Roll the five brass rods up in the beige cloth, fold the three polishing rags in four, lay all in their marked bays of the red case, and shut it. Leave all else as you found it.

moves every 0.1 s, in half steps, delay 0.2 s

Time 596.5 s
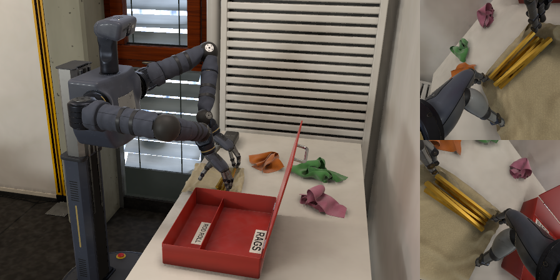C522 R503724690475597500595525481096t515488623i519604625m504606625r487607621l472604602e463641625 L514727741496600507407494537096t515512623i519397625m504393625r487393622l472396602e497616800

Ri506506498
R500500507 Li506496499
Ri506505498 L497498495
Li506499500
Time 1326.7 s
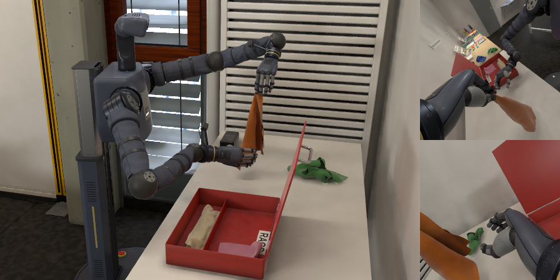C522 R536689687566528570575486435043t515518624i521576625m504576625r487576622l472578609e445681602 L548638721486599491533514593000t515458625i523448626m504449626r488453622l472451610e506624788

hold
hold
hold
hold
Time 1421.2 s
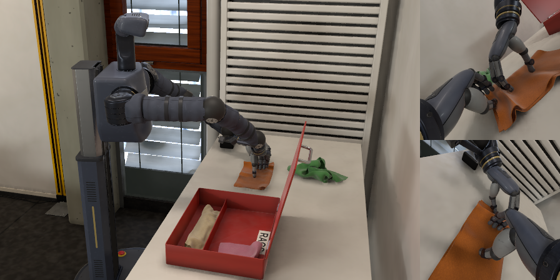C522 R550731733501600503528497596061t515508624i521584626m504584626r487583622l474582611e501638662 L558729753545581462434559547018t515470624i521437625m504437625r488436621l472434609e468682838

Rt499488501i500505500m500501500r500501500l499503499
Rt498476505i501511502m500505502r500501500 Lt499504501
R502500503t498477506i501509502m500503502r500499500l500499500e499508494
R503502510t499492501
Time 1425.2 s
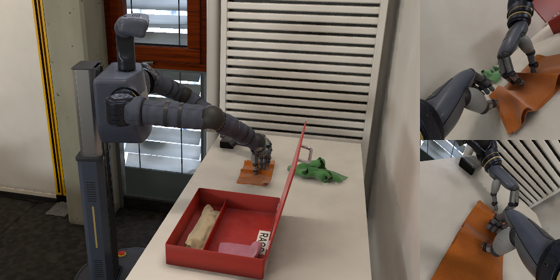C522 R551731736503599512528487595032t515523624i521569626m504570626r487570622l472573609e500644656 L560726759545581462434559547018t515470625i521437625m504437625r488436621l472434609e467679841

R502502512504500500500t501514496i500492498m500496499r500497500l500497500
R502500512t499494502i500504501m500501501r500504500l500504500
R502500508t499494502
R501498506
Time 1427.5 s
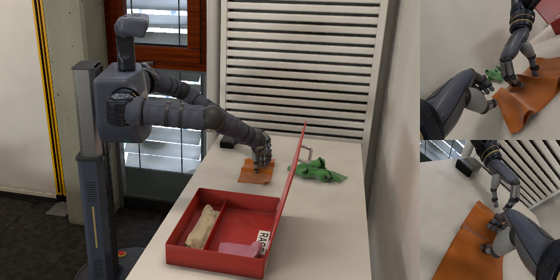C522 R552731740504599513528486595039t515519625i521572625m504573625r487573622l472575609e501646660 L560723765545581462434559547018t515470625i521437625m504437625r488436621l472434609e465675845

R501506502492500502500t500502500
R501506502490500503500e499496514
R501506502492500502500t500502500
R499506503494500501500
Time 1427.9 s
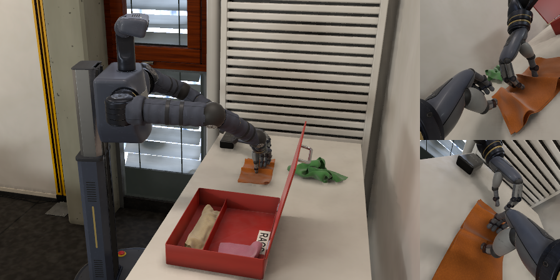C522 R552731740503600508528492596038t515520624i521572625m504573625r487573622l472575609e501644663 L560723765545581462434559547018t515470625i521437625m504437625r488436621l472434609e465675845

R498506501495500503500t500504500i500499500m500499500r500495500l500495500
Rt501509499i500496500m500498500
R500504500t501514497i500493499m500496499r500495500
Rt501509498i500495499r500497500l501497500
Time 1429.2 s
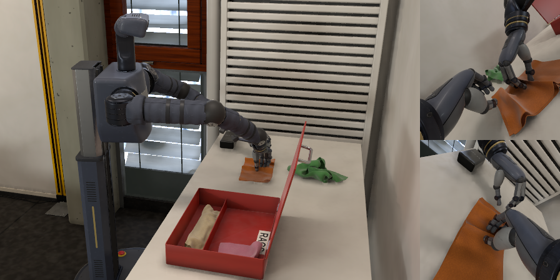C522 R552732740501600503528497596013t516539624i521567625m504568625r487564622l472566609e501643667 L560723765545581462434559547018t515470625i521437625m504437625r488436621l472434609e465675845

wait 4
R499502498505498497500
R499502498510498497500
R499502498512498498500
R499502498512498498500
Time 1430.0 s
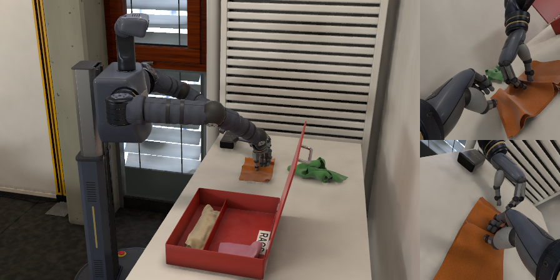C522 R552732740502600505528495596012t516541624i521567625m504568625r487564622l472566609e501643665 L560723765545581462434559547018t515470625i521437625m504437625r488436621l472434609e465675845

R499502498512498498500
R499502498511498496500
R499502498508500498500
hold
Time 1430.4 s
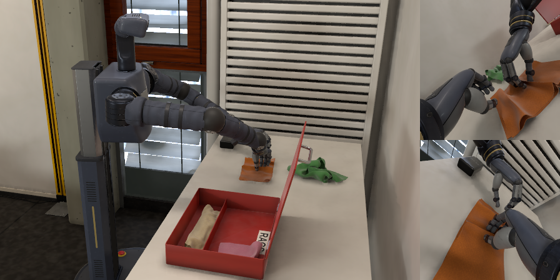C522 R552731740503599513526486596012t517541624i521567625m504568625r487564622l472566609e500648660 L560723765545581462434559547018t515470625i521437625m504437625r488436621l472434609e465675845

hold
Ri500509500m500509500r500509500l500508500
Ri500512500m500512500r501511500l500515500
Ri500511500r500511500
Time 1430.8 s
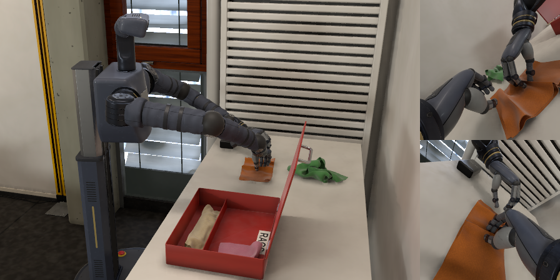C522 R552731740504598517526483595011t517542624i521568625m504568625r487564622l472566609e500650657 L560723765545581462434559547018t515470625i521437625m504437625r488436621l472434609e465675845

Rr500510500
hold
hold
hold
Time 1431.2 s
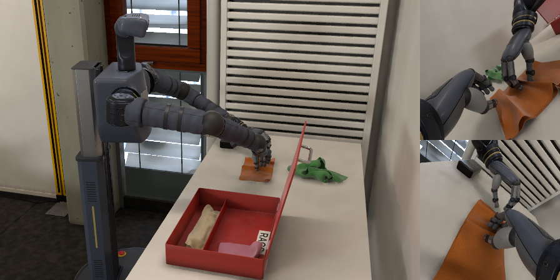C522 R552731740504598517526483595023t517542624i521579625m504579625r488576622l472580610e500650657 L560723765545581462434559547018t515470625i521437625m504437625r488436621l472434609e465675845

hold
hold
R501502502496500500500
R500502504489498501500
R500502504486498503500
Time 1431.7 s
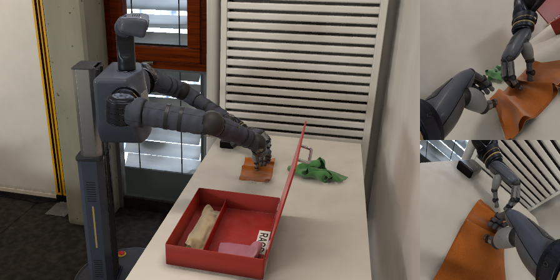C522 R552732740504599516526483595023t517542624i521580625m504580625r487580622l472581609e500650657 L560723765545581462434559547018t515470625i521437625m504437625r488436621l472434609e465675845

R502502503487500505500
R501502502489500504500e501490522
R501502502489500501500
hold
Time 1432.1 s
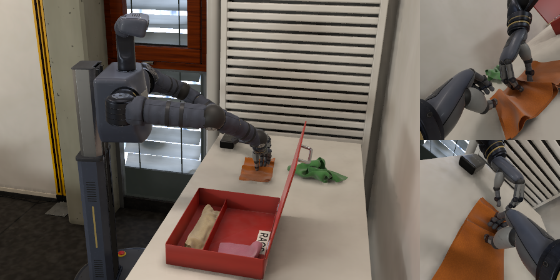C522 R552732740501600507526493596023t517542624i521580625m504580625r487580622l472581609e501646663 L560723765545581462434559547018t515470625i521437625m504437625r488436621l472434609e465675845

R500502500497500499500
R500502500498500501500
hold
hold
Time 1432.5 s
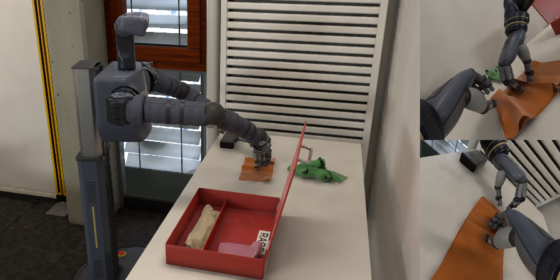C522 R552732740501600503526497597023t517542624i521580625m504580625r487580622l472581609e501644666 L560723765545581462434559547018t515470625i521437625m504437625r488436621l472434609e465675845

Rt503514493
Rt505522488
hold
hold
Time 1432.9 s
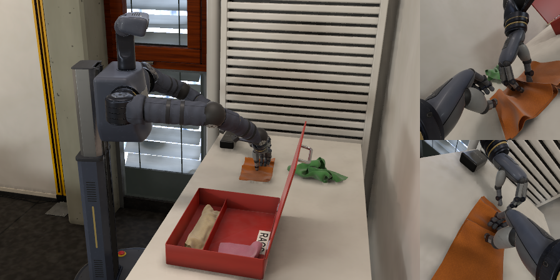C522 R552732740500600502526498597017t518548621i521580625m504580625r487580622l472581609e501644666 L560723765545581462434559547018t515470625i521437625m504437625r488436621l472434609e465675845

hold
hold
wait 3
R501492497503500498500
R500484496506500499500
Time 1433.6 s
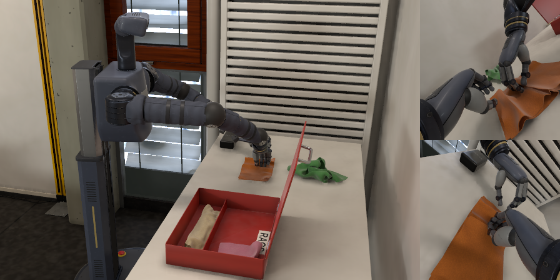C522 R552732740501600503526497597001t521564612i521580625m504580625r487580622l472581609e501644666 L560723765545581462434559547018t515470625i521437625m504437625r488436621l472434609e465675845

R499478494508500498500
R497480495508500498500
R500488496
hold
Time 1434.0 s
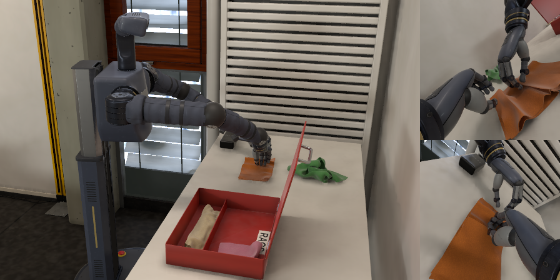C522 R552729740502600507526493596001t521564612i521580625m504580625r487580622l472581609e501643663 L560723765545581462434559547018t515470625i521437625m504437625r488436621l472434609e465675845

hold
hold
hold
R498496501502500499500t494461512i500496500m500496500r500497500l500498500 L501506497
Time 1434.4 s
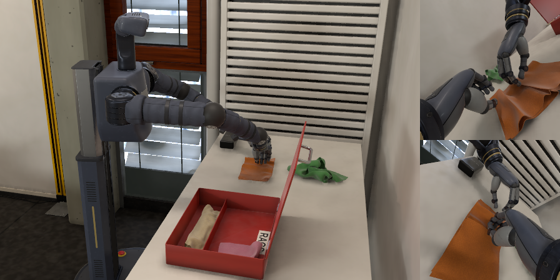C522 R552728739502600508526491596001t521564612i521580625m504580625r487580622l472581609e501643661 L560723765545581462434559547018t515470625i521437625m504437625r488436621l472434609e465675845

R498494501506500499500t494453512 L505512497
R497494499508500498500t495459510 L505516497
R496496498510500497500 L505516497
R498498497508500498500 L502510496
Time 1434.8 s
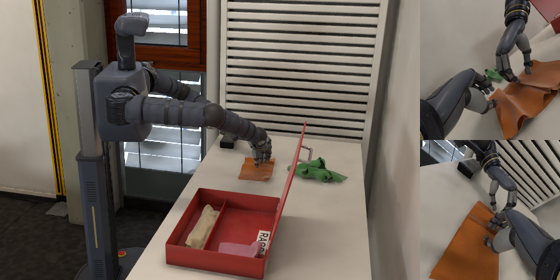C522 R552727740503599511526488596032t516529623i521577625m504577625r487578622l472579609e501643660 L560724765545581462434559547018t515470625i521437625m504437625r488436621l472434609e465676844

R498504497506500499500 L501504497
R497508495t500499500
R498508492
R498506497
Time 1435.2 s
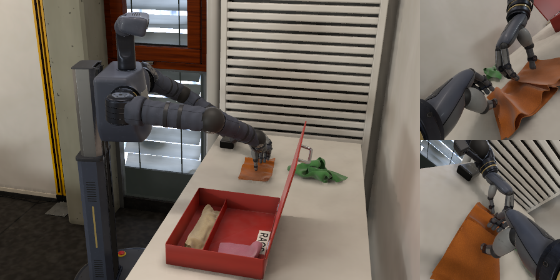C522 R551727739505599517525483595043t515518625i521576625m504576625r487578622l472579609e500646656 L561726764545581462434559547018t515470625i521437625m504437625r488436621l472434609e465678842

L500500500
R500500500
hold
hold
R500502500 L500502500
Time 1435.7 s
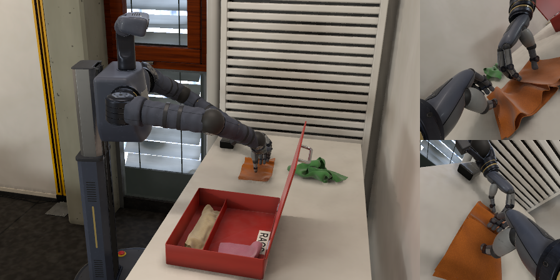C522 R551728738505598517525483595044t515518624i521576625m504576625r487578622l472579609e500647655 L561727764545581462434559547018t515470625i521437625m504437625r488436621l472434609e465678842

R500504500 L500504500
R500506500 L499506498
R500508500 L501508497
R498508501 L501510497
R498508501 L500510500
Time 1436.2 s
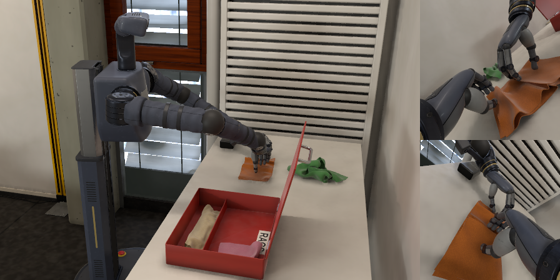C522 R551729738505599517525483595044t515518624i521576625m504576625r487578622l472579609e500647655 L561727764545581462434559547018t515470625i521437625m504437625r488436621l472434609e465679842

R500506500 L500508500
R500504500
L499504498
hold
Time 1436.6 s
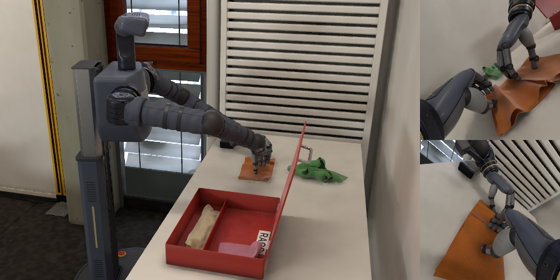C522 R551730739505598517525483595044t515518624i521576625m504576625r487578622l472579609e500649655 L561729764545581462434559547017t515469624i521437625m504437625r488436621l472434609e465681841

hold
Lt500502500
R499504498 Lt500503500
R500504496t500499500
R498504492 L502500499
R497504486 Lt499504501
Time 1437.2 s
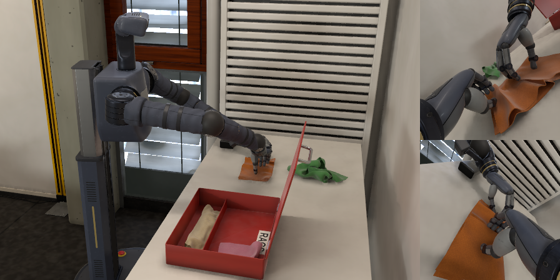C522 R551730738505599516525483595043t515518624i521576625m504576625r487578622l472579609e500649655 L561730764545581462434559547016t515468624i521437625m504437625r488436621l472434609e465681841

R495502482t499497500
R495502480
R496504481
R496502484 Lt500504501
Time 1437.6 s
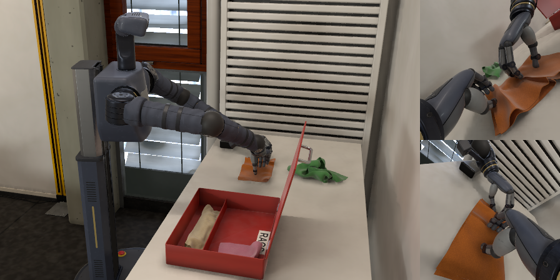C522 R550730736505599517525483595042t515519624i521576625m504576625r487578622l472579609e499648653 L561730764545581462434559547017t515469624i521437625m504437625r488436621l472434609e465681841

R496502481t500497501
R496502481t500497501
R496502481t501496501
R496504481
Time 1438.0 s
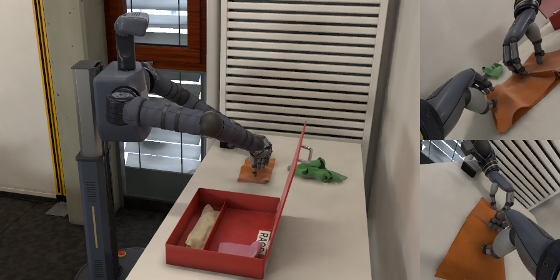C522 R550730732505599517525483595043t514518624i521576625m504576625r487578622l472579609e499648649 L561729764545581462434559547017t515469624i521437625m504437625r488436621l472434609e465681841

R495504482e495512480
R494504481e495510480 Lt499504501
R495504480m499500501e495502482
R497504486e496502489
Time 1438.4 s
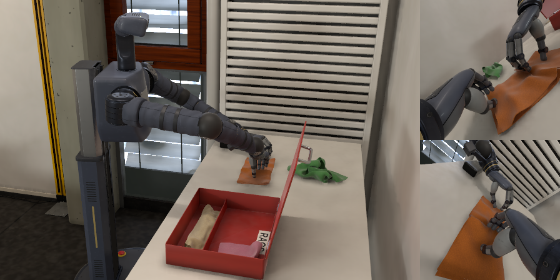C522 R548730729505598517525483595045t515517625i521576625m504576625r487578622l472579609e497648645 L561729764545581462434559547017t515469624i521437625m504437625r488436621l472434609e465681841

R497504490e499504494
R499504494e497500495
Rt500497500
hold
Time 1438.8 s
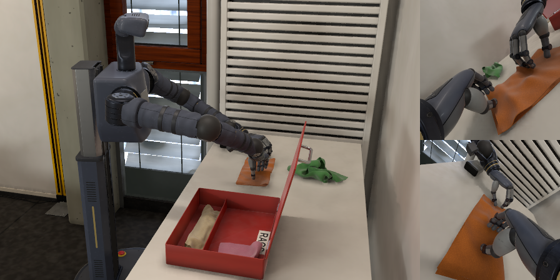C522 R548730726505598517525483595044t515517625i521576625m504576626r487578622l472579609e497648643 L561729764545581462434559547018t515469624i521437625m504437625r488436621l472434609e465681841

Lt499504501
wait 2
R500500500
R501494502 Lt500505501
R504490502
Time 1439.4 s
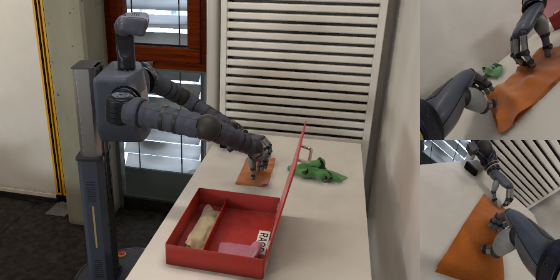C522 R548730725505599516525483595044t515517625i521576625m503576626r487578622l472579609e496648643 L561729764545581462434559547017t515469625i521437625m504437625r488436621l472434609e465681841

R503488505t500501499
R505492513498500501500t500502499
R507496524495500503500t500502500
R511498535492500502500 Lt499505500
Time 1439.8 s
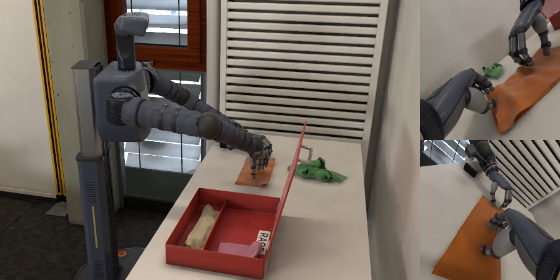C522 R548728726505599516525483595046t515515624i521576625m503576626r487578622l472579609e497646643 L561729764545581462434559547018t515470625i521437625m504437625r488436621l472434609e465681841

R512500541494500501500
R513500539494500501500t500501500
R510500533492500502500
R508504526492500502500
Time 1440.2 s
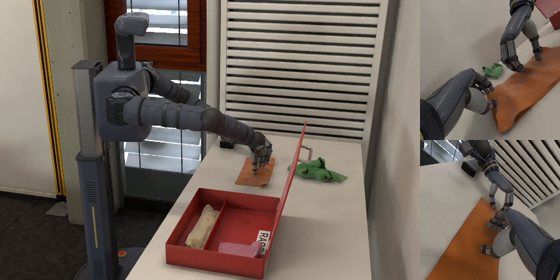C522 R550728734503599512526488596045t515517624i521576625m503576626r487578622l472579609e499644652 L561729764545581462434559547018t515470624i521437625m504437625r488436621l472434609e465681841

R504510516492500502500
R502512508494500501500
R502510503496500500500 Lt499504501
R500510500496500500500
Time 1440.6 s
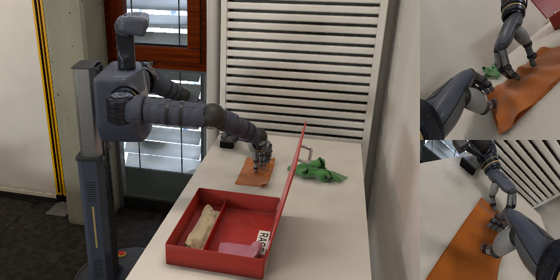C522 R551730738501600506526494597044t515517624i521576625m503576626r487578622l472579609e501644661 L561729764545581462434559547018t515470624i521437625m504437625r488436621l472434609e465681841

R500510500
Re499508498
R500504500
hold
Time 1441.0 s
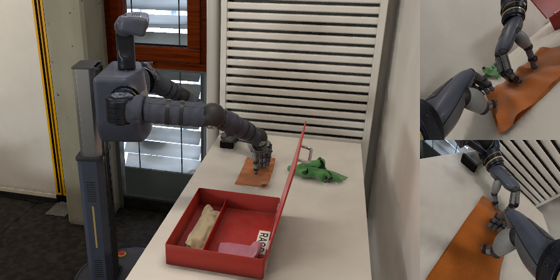C522 R552731739501600503525497597044t515517624i521576625m503576626r487578622l472579609e501644663 L561729764545581462434559547018t515470624i521437625m504437625r488436621l472434609e465681841

hold
Lt500504501
hold
R500502500500500500500
hold
Rt501507500
Rt501519500
Lt500504501
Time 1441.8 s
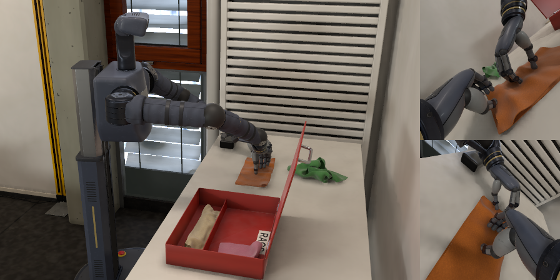C522 R552731738501600503526497597044t515518624i521576625m503576626r487577622l472579609e501645663 L561729764545581462434559547018t515470624i521437625m504437625r488436621l472434609e465681841

Rt501516500
hold
hold
hold
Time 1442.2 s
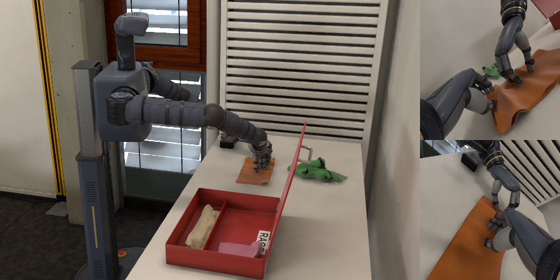C522 R552731738501600503526497597026t516535625i521576625m503576626r487578622l472579609e501645663 L561729764545581462434559547018t515470624i521437625m504437625r488436621l472434609e465681841

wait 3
Rt499485500
Rt499481500
Rt498480500
Rt499486500
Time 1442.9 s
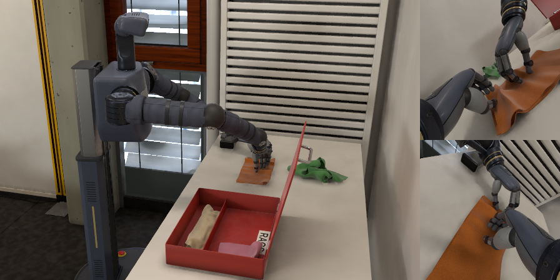C522 R551731738501600503526497597024t516537625i521576625m503576626r487577622l472579609e501645663 L561729764545581462434559547018t515470624i521437625m504437625r488436621l472434609e465681841

hold
Lt499504501
hold
hold
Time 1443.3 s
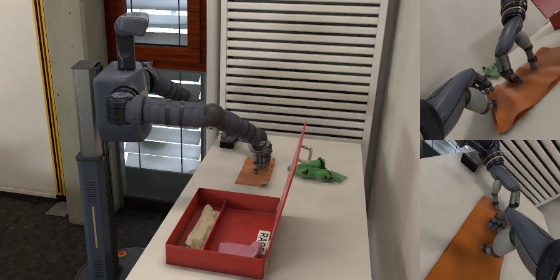C522 R551731739501600503526497597042t515519624i521576625m503576626r487577622l472579609e501645663 L561729764545581462434559547018t515470624i521437625m504437625r488436621l472434609e465681841

hold
R502504499498500501500
hold
R500504500496500500500e501508502
R500506500494500501500
hold
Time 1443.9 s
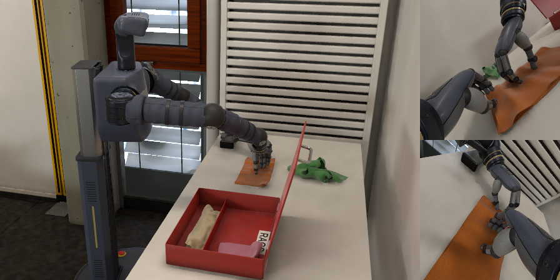C522 R552732739500600502526498597043t515518624i521576625m503576626r487577622l472579609e501645664 L561729764545581462434559547018t515470625i521437625m504437625r488436621l472434609e465681841

R502506499497500502500 Lt499505501
hold
hold
hold
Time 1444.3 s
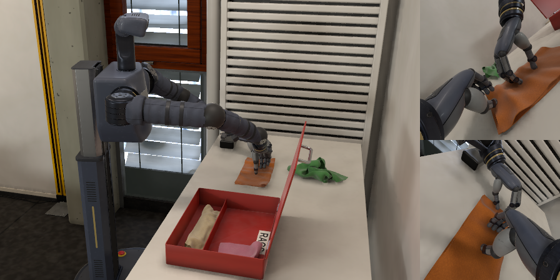C522 R552732739500600499526501597044t515517624i521576625m504576625r487577622l472579609e501645665 L561729764545581462434559547018t515470625i521437625m504437625r488436621l472434609e465681841

Rt502516500
Rt502520501
Rt502520500
hold
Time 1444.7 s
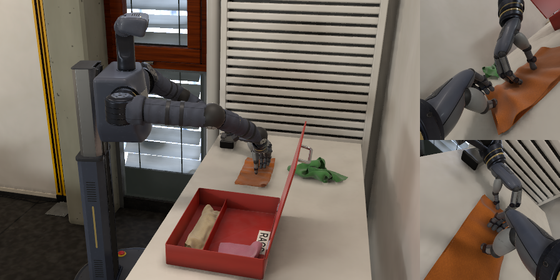C522 R552732739500600499526501597038t516523625i521576625m504576625r487578622l472579609e501645665 L561729764545581462434559547018t515470625i521437625m504437625r488436621l472434609e465681841

Lt500504501
hold
hold
hold
hold
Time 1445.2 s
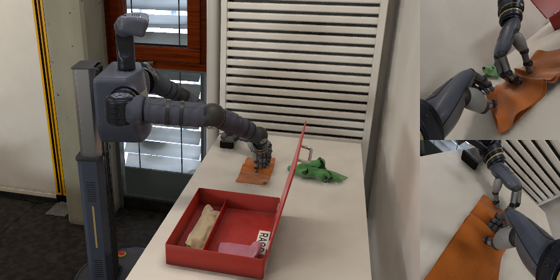C522 R552732739500600499526501597024t517537625i521576625m504576625r487577622l472579609e501645665 L561729764545581462434559547018t515470625i521437625m504437625r488436621l472434609e465681841

R499506498504500500500
R499504498510500497500 Lt500504500
R498504497514500497500 Lt500505500
R499502498512500498500
R499502498508500498500
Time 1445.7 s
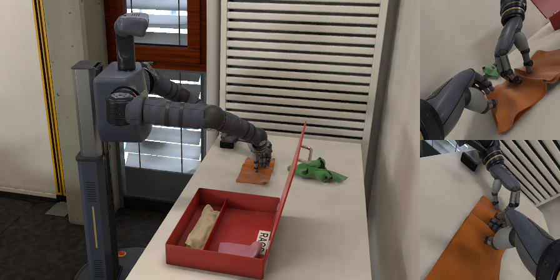C522 R552731739501600504526496597024t517538625i521576625m503576626r487577622l472579609e501646663 L561729764545581462434559547018t515470625i521437625m504437625r488436621l472434609e465681841

hold
hold
hold
hold
